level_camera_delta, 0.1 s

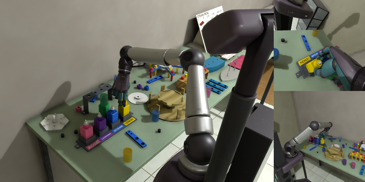R -23 770 1043, 1 100 0, -21 0 -98, 37, tips 15 21 125, 23 73 126, 7 73 125, -10 41 66, -21 39 59. Base. Camera 880, 3 56 83, 100 -5 0

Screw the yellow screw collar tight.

R500500499501501500493t500506500i500493500m500495500r500500500l499500499
